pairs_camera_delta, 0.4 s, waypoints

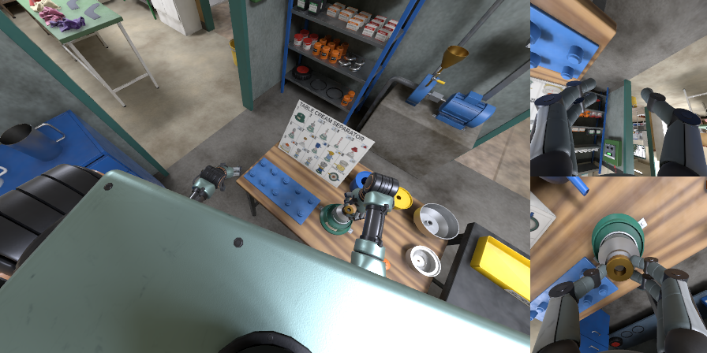R 356 140 751, 0 47 88, 22 86 -46, 29, tips 0 -23 145, 12 23 147, -12 22 146. L -175 -38 880, 7 -17 98, -99 -10 5, 63, tips 0 41 146, 12 -39 147, -12 -39 147. Base. Camera 904, 0 -45 -89

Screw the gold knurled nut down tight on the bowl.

R: position x=+0 y=+0 z=+0 rotation rx=+0.3 ry=+8.0 rz=+15.9 grip=-15 thumb thumb_x=+0 thumb_y=+14 thumb_z=-5 index index_x=+0 index_y=-12 index_z=-3 middle middle_x=+0 middle_y=-11 middle_z=-3 | L: position x=+0 y=+0 z=+0 grip=+1 thumb thumb_x=+0 thumb_y=+0 thumb_z=+0 index index_x=+0 index_y=+0 index_z=+0 middle middle_x=+0 middle_y=+0 middle_z=+0 | base forward=+0 left=+0 turn_left=+0.0
